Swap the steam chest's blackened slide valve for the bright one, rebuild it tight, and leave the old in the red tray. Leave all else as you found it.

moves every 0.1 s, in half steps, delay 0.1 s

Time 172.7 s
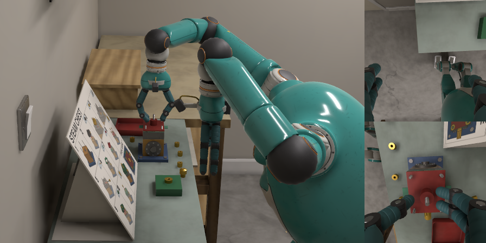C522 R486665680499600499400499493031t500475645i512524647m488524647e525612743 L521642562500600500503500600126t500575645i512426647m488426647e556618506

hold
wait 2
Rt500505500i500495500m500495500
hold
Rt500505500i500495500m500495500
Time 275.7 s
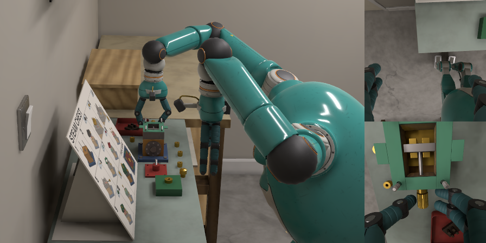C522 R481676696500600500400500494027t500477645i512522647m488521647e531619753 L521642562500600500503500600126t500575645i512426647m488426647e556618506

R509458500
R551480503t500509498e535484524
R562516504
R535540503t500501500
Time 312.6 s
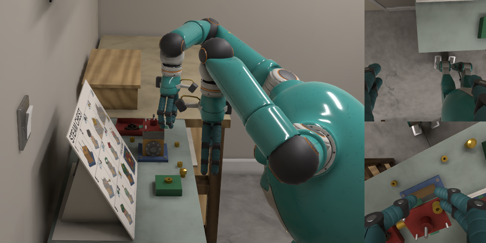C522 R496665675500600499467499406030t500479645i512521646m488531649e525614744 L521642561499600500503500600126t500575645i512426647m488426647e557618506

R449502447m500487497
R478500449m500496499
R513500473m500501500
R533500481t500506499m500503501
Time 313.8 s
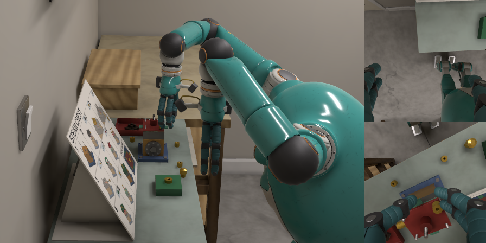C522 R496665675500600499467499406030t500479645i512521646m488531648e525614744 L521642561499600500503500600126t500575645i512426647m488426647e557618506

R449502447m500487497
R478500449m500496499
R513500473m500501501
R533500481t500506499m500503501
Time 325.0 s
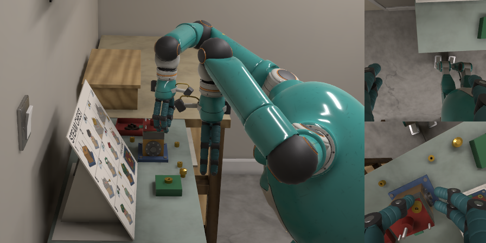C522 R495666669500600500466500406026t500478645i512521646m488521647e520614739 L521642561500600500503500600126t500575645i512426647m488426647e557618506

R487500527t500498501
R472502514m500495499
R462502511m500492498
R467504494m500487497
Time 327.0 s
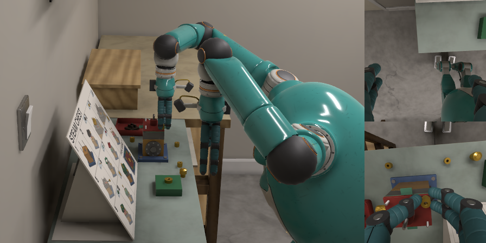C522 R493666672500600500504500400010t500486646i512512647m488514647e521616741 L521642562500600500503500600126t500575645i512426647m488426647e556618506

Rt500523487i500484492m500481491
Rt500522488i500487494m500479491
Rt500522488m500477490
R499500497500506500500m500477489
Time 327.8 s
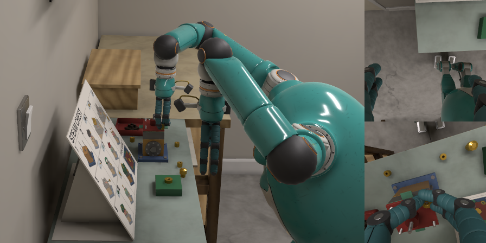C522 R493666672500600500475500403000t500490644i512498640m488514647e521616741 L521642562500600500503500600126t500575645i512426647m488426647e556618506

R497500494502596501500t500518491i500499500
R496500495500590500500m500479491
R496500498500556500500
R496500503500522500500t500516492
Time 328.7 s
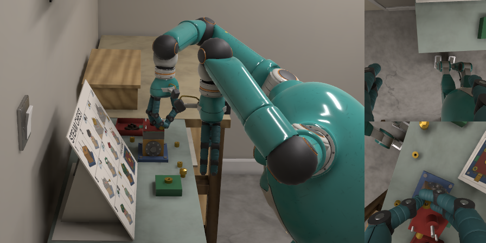C522 R493666670500600499413500450000t500491644i512499641m488515647e522612739 L521642561500600500503500600126t500575645i512426647m488426647e556618506

Rt500498500i500502500m500502500
Rt500497499i500504500m500503499
Rt500496499i500505500m500504499
Rt500491500i500514503m500506499
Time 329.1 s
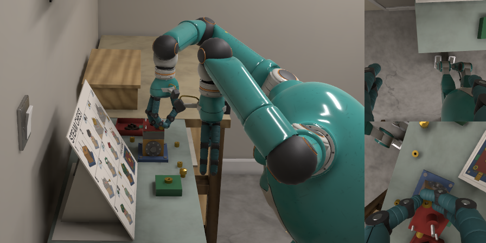C522 R493666671500600500413500450005t500487644i512502641m488518647e522612739 L521642562500600500503500600126t500575645i512426647m488426647e556618506

Rt500490501i500515504m500503500
Rt500493501i500514504
Rt500497501i500509503
R500498500
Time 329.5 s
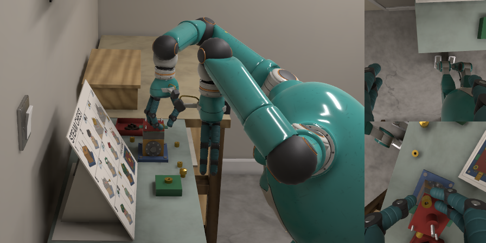C522 R493666671500600500413500450024t500478645i512517645m488521647e522612739 L521642562500600500503500600126t500575645i512426647m488426647e556618506

R500488500i500503501
R498478499e505486498
R500478500e506484497
R500482500
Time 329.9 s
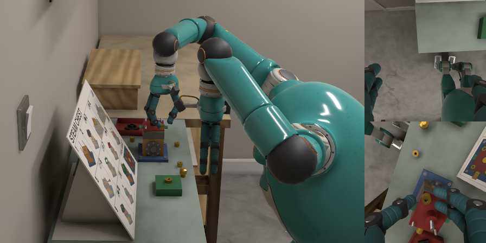C522 R493663671500600500414500450026t500478645i512520647m488521647e522611739 L521642562500600500503500600126t500575645i512426647m488426647e556618506

R499490502
R500496500
hold
hold
R507496492500488500500t500502500i500499500m500498500
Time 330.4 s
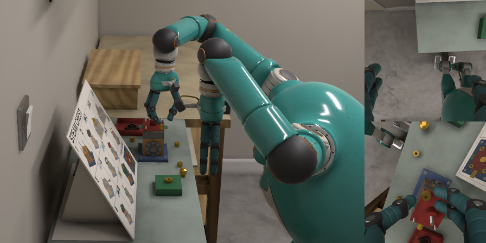C522 R493661671500600500413500450026t500478645i512521647m488521647e523609739 L521642562500600500503500600126t500575645i512426647m488426647e556618506

R515498485500474500500t500505499i500496499m500496499
R526518478500460500500t500502500i500499500m500498500
R533542472498450499500t500505499i500495499m500495499
R534564471498448499500t500499500i500501500m500500501
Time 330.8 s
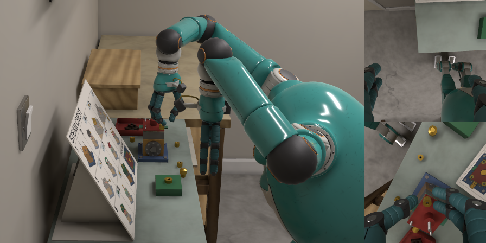C522 R496662668500600500424500435020t500481645i512518646m488519646e522610738 L521642562500600500503500600126t500575645i512426647m488426647e556618506

R533578472500450500500m500501500e477528488
R532578474500452500500t500498501e477528483
R529568477498458499500t500499501e480528487
R521552482498470499500
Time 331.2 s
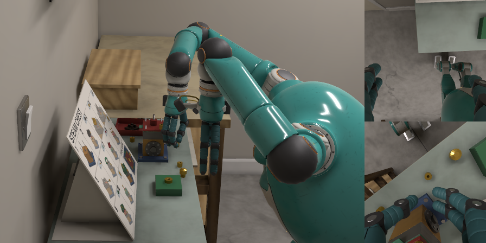C522 R503678662500600500454500411021t500480645i512519646m488519646e517616735 L521642562500600500503500600126t500575645i512426647m488426647e556618506

R512534491500482500500
R506518497500490500500
hold
hold
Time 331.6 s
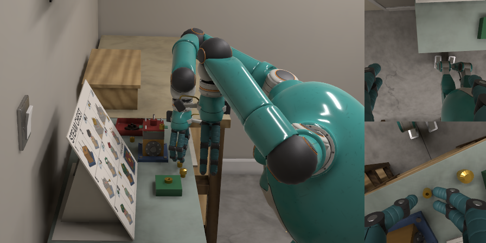C522 R506686659500600500469500405022t500480646i512519646m488519646e514620733 L521642562500600500503500600126t500575645i512426647m488426647e556618506

R500508500
R500520500
R500522500
R500516500
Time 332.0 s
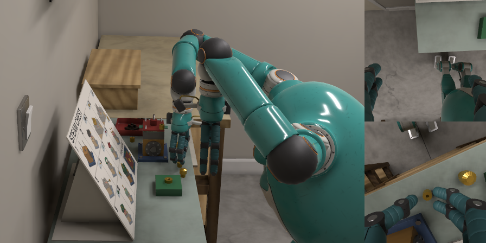C522 R506688659500600500469500405022t500480646i512519646m488519646e514621733 L521642562500600500503500600126t500575645i512426647m488426647e556618506

R501510498
hold
R500500500
hold
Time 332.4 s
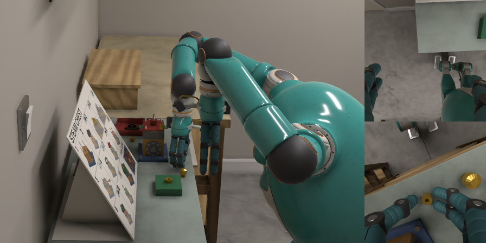C522 R506691659500600500469500405022t500480646i512519646m488519646e513623733 L521642562500600500503500600126t500575645i512426647m488426647e556618506

Rt500505500i500497500m500496500
Ri500496500
Rt500505500i500496500m500496500
Rt500505500i500496500m500495500
Rt500505500i500496500
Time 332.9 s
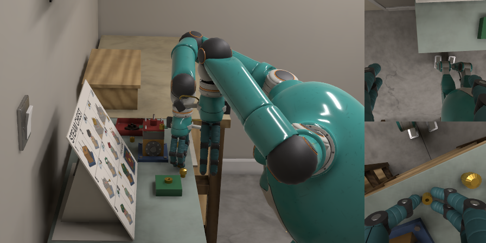C522 R506691659500600500469500405013t500485646i512516646m488515646e513623733 L521642562500600500503500600126t500575645i512426647m488426647e556618506

Rt500505500i500496500m500495500
Rt500500499i500496500m500500499
Ri500495500m500500499
Rt500504499i500499500m500498499
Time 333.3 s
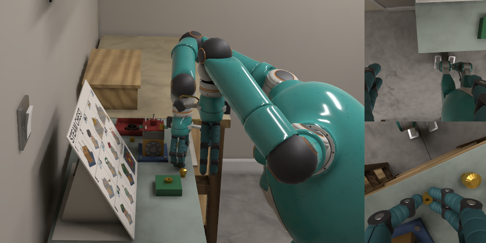C522 R506691659500600500469500405008t500487646i512512647m488513647e513623733 L521642562500600500503500600126t500575645i512426647m488426647e556618506

Rt500508498i500499499m500495499
hold
Ri500497498m500494498
R500498500t500506498i500495498
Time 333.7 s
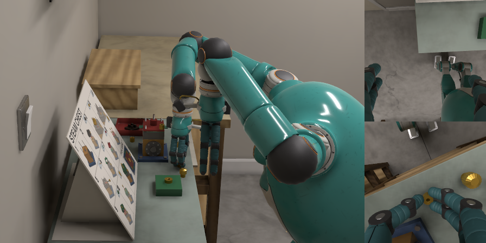C522 R506691659500600500469500405006t500490645i512513647m488513647e513623733 L521642562500600500503500600126t500575645i512426647m488426647e556618506

R498486504m500493498
R498470508
R498450517
R495434527500498500500
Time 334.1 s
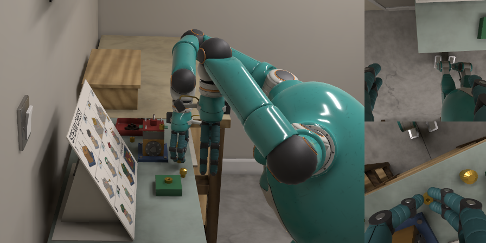C522 R506686660500600500469500405006t500489646i512512646m488513647e514621734 L521642562500600500503500600126t500575645i512426647m488426647e556618506

R491422534e532468529
R484414537500498500500e536462526
R478414540500496500500
R470422543
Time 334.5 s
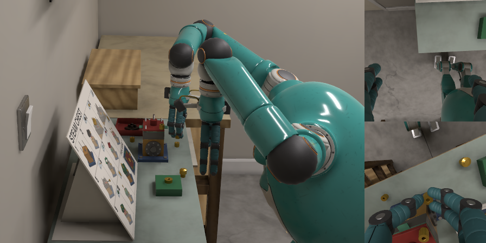C522 R504668668500600499471499404006t500489646i512511646m488513647e521614740 L521642562500600500503500600126t500575645i512426647m488426647e556618506

R455440549501496498500t500507497m500493497
R445458552t500508497m500492497
R433470552502496501500
R428478549t500508496i500495498
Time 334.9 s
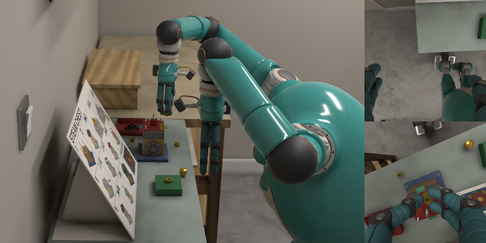C522 R493656679501600499474499404005t500490646i512511646m488513647e526612744 L521642562500600500503500600126t500575645i512426647m488426647e556618506

R435494540502496501500m500491497
R447510530e495506497
R463522518
R476526510
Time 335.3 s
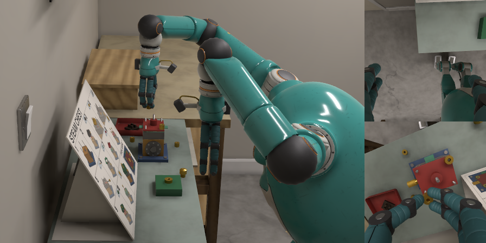C522 R480656687500600500476500403005t500490645i512511646m488513647e525614744 L520642562500600500503500600126t500575645i512426647m488426647e556618506

R488528505
R496524503
R499514502
hold
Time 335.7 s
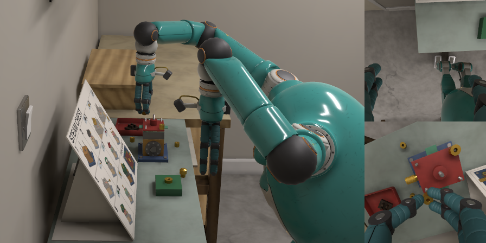C522 R478661688500600500476500403005t500490645i512511646m488513647e524617745 L521642562500600500503500600126t500575645i512426647m488426647e556618506

hold
hold
R504508500495500504500
R508514502493500508500
R506512501495500504500
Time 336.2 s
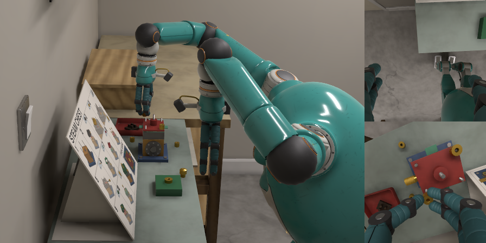C522 R478662688498600498476498403005t500490645i512511646m488513647e525617746 L520642562500600500503500600126t500575645i512426647m488426647e556618506

R503508499
R501508498
R500508500
hold
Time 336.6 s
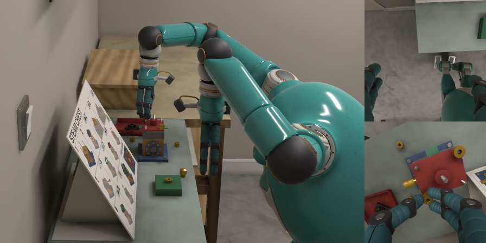C522 R479664688497600497476496403005t500490645i512511646m488513647e526618748 L521642562500600500503500600126t500575645i512426647m488426647e556618506

Rt500507498m500490496
R500500500
hold
hold
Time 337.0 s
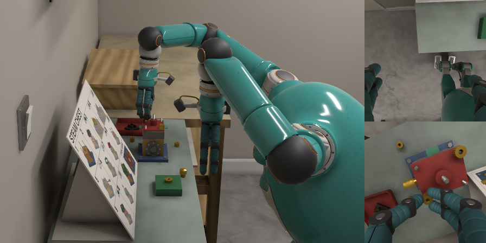C522 R479665688497600497476496403005t500489646i512511646m488512647e526619748 L521642562500600500503500600126t500575645i512426647m488426647e556618506

R500502500
R500506500500506500500
R503504499500544500500
R503502499500588500500e505486498
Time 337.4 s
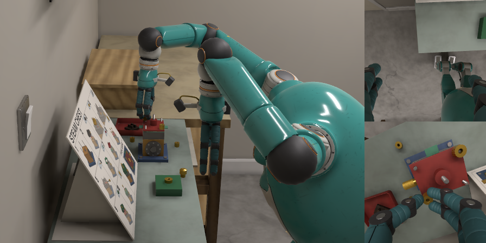C522 R479665688497600497470496405005t500489646i512511646m488512647e526619748 L521642562500600500503500600126t500575645i512426647m488426647e556618506

R504502497500606500500
R504502497500610500500
R502502496498610499500t500508496i500497499e501486494
R502502496498610499500
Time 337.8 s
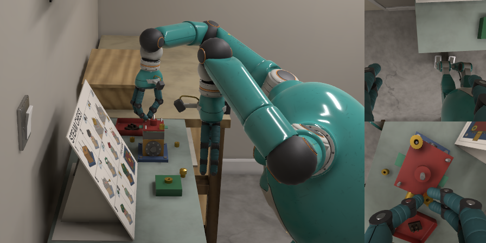C522 R479665687496600500411496454005t500490646i512511646m488512647e526616747 L521642562500600500503500600126t500575645i512426647m488426647e556618506

R501502498501608498500
R499500497501602498500e497488489
R500500500500564500500
hold
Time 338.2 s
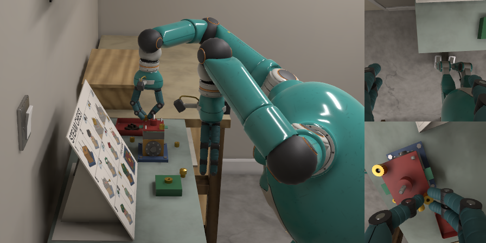C522 R479665687497600502404497528005t500490645i512511646m488512647e526613745 L520642561500600500503500600126t500575645i512426647m488426647e556618506

hold
R502500501500500500500
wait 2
Rt500505498i500497499m500492497
Rt500502500i500499500m500497499
Rt500499500i500501500m500501500
Rt500498500i500502500m500502500
Rt500497500i500503500m500503500
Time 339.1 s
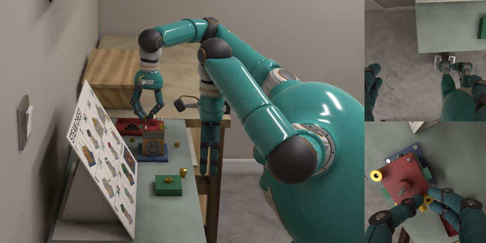C522 R480665687497600502405497532007t500489646i512512646m488514647e526613745 L521642562500600500503500600126t500575645i512426647m488426647e556618506

R499502502t500496500i500504500m500504500
Rt500491500i500510500m500508500
R500500500t500492500i500511500m500506500
Rt500494500i500506501m500503500
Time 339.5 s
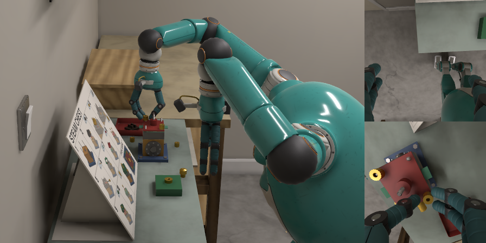C522 R479666687497600502405497532020t500482646i512519646m488520647e526613745 L521642562500600500503500600126t500575645i512426647m488426647e556618506

Ri500500501
R500500500500496500500i500498500
R500500500501482498500
R497500501501462498500
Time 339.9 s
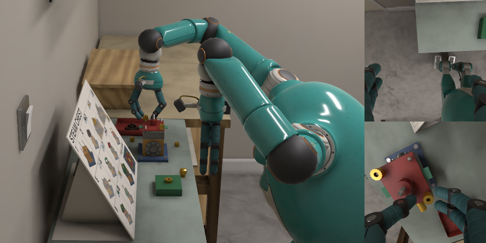C522 R480666687497600502404497529026t500478646i512522647m488521647e526613745 L521642562500600500503500600126t500575645i512426647m488426647e556618506

R497500501499436497500
R497500501499418497500e496508500
R496500503500412496500
R497500501500414496500
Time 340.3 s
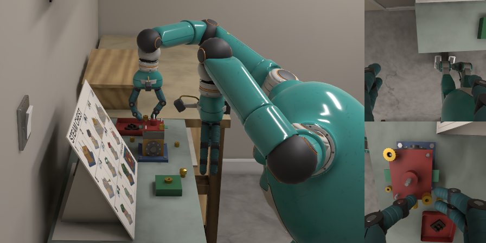C522 R479665687498600501402499479026t500478646i512521646m488521647e525615745 L521642562500600500503500600126t500575645i512426647m488426647e556618506

R497502501497434496500
R497500501498456499500e498502499
R499500502500476500500
hold
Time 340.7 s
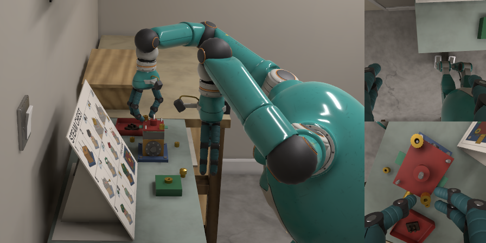C522 R478666687500600500421500439026t500478646i512521646m488521647e524617745 L521642562500600500503500600126t500575645i512426647m488426647e556618506

hold
R490502506
R480502507
R474502497
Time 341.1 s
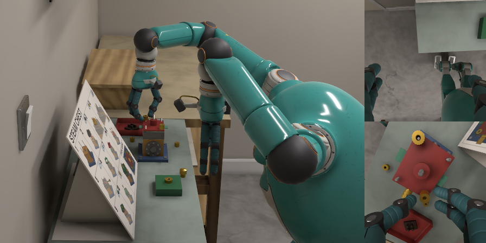C522 R477666688500600500422500438026t500478646i512521646m488521647e524617745 L521642562500600500503500600126t500575645i512426647m488426647e556618506

R474500486
R489500478
R507500474
R520500468t500505498
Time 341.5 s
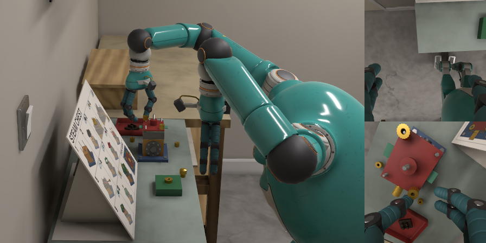C522 R474666686500600501421501438032t500472647i512521646m488521647e521617742 L520642562500600500503500600126t500575645i512426647m488426647e556618506

R523500469t500508498
R531498510t500511497
R537498557t500510498e547496553
R522500560t500503499
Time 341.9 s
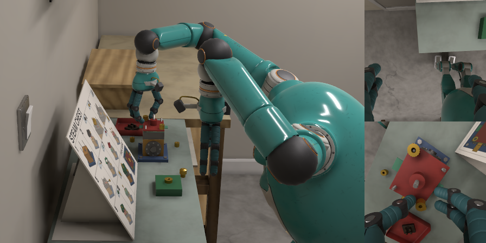C522 R480666686500600501422500438025t500479645i512521646m488521647e523617744 L520642561500600500503500600126t500575645i512426647m488426647e557618506

R499500536t500499501
R483502527t500497501i500494499m500497499
R476502523i500489498
R468502487i500486498m500499500
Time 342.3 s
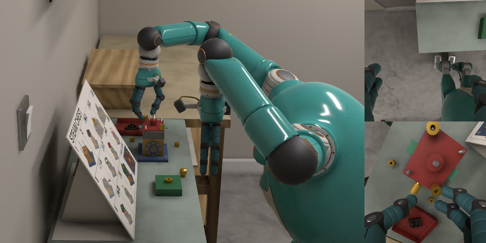C522 R479666693500600500422500438029t500479645i512530648m488521647e528617749 L520642561500600500503500600126t500575645i512426647m488426647e557618506

R462502445i500488497
R478500440i500497499
R503500461i500502500
R520500468
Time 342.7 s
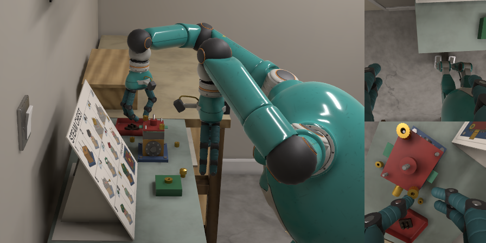C522 R473666686500600501421501438029t500473647i512518646m488521647e521618742 L520642562500600500503500600126t500575645i512426647m488426647e556618506

R525500470t500508499i500503501
R531498510t500511498e526492528
R537498557t500509498
R522500560t500503499
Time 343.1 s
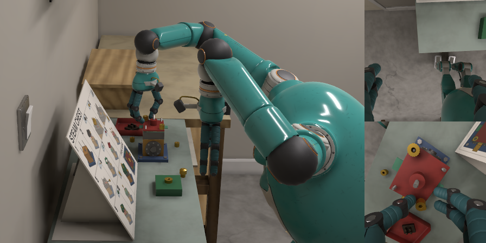C522 R480666686500600501422500438025t500479646i512521646m488521647e523617744 L520642561500600501503499600126t500575645i512426647m488426647e557618506

R499502536t500499500
R484502530t500497500i500495499
R477502526i500490498
R466504486i500487497
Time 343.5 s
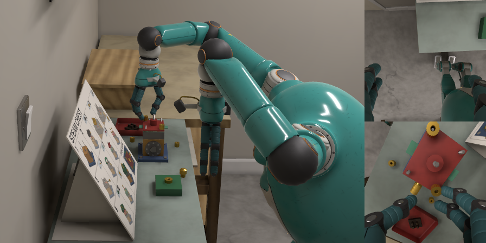C522 R479666693500600500422499438030t500479645i512530648m488521647e528617749 L520642561500600500503500600126t500575645i512426647m488426647e557618506

R460502444i500488497
R478500440i500497499
R504498463i500501501e490490481
R520498468i500503501
